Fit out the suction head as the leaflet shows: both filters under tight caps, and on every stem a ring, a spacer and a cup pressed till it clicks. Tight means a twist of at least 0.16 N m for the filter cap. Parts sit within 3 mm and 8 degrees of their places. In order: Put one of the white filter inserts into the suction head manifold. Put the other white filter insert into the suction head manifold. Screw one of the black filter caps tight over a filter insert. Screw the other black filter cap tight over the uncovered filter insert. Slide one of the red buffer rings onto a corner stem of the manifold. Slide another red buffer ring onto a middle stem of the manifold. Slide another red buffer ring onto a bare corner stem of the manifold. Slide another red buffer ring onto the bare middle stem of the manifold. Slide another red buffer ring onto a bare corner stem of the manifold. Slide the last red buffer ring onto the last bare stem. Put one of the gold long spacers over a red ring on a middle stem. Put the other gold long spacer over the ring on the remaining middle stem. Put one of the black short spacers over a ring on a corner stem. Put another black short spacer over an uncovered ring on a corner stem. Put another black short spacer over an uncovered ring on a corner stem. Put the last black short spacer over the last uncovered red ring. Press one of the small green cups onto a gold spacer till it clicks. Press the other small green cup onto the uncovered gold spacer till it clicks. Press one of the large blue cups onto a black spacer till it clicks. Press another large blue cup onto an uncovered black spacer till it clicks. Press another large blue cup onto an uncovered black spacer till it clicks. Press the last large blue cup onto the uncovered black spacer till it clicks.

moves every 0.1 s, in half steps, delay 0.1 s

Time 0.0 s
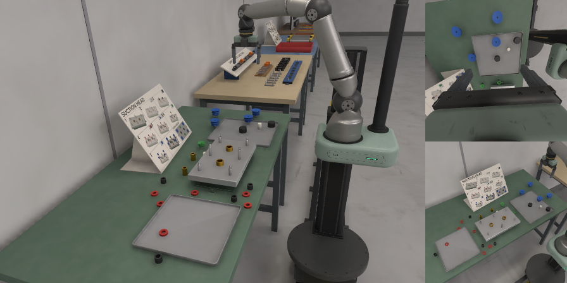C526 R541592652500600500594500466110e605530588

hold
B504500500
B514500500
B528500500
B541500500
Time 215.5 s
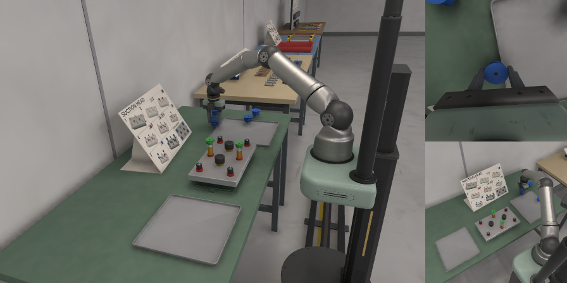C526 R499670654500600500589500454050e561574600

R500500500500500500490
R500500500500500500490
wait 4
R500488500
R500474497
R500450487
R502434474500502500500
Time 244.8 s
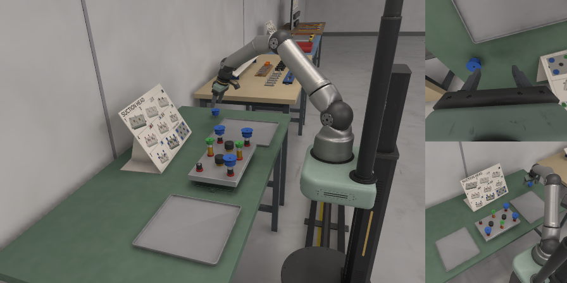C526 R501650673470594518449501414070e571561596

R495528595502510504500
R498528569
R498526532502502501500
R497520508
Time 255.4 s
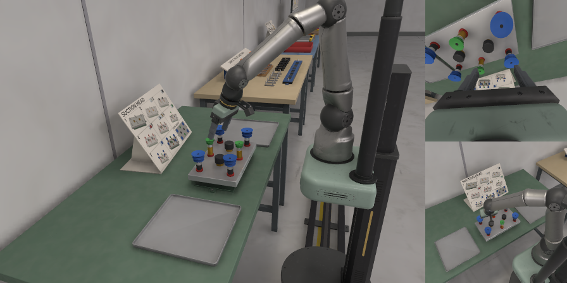C526 R502625521469593522442500418080e597525528

hold
hold
hold
hold
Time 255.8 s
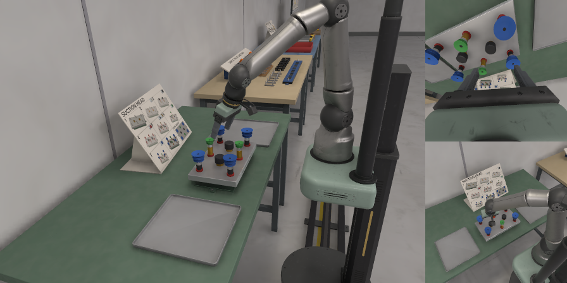C526 R503625521470593522442500418080e597525528

hold
hold
hold
hold
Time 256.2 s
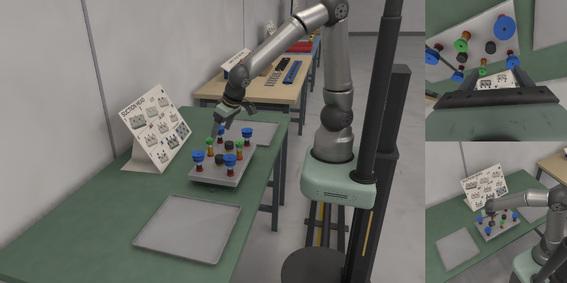C526 R503625521470593522442500418080e597525528

hold
hold
hold
hold
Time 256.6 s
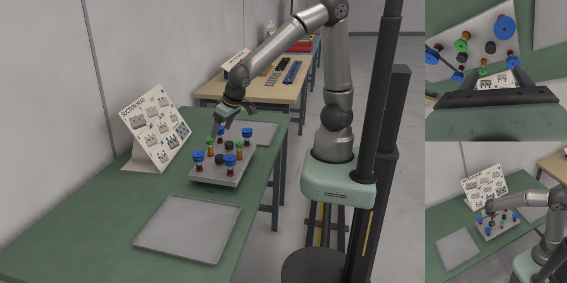C526 R503625521470593522442500418080e597525528

done
